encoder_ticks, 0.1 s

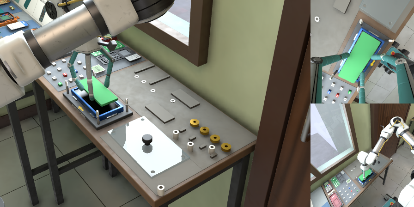R joints 120 14 -110 125 101 -67 -80, 420 74 61, 0 -1 -100, -100 -10 0, 67, tips 0 -48 199, 31 18 199, -31 18 199. Torso joints 265. Base. Camera 42 -926 782, 42 69 -59, 86 -51 1
3411,2203,798,3475,3203,1290,1135,67,0,-48,199,31,18,199,-31,18,199,265,0,0,2048

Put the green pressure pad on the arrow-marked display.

3402,2201,788,3481,3187,1298,1144,52,0,-39,198,28,13,198,-28,11,199,265,0,0,2048
